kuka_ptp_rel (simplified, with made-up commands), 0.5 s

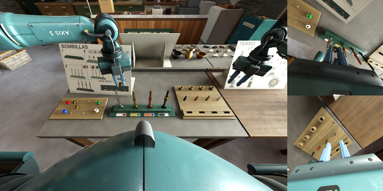R joints 87 69 -82 81 -92 95 -138, 477 -467 160, 0 0 -100, -50 -86 0, 28. L joints 107 33 -99 106 -76 87 -93, 426 107 199, 0 1 -100, 28 -96 -1, 16. Torso joints 369. Base. Head 0 50. Camera 107 0 493, 64 0 -77, 0 -100 0

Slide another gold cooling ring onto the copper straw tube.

R: PTP_REL {A1 0.10, A2 -0.05, A3 0.03, A4 0.00, A5 -0.01, A6 0.14, A7 0.04}
L: PTP_REL {A1 -0.16, A2 -18.24, A3 2.89, A4 -9.27, A5 2.27, A6 -0.10, A7 -3.30}
L: GRIP(9.7)
SET_torso({t1 -0.8})
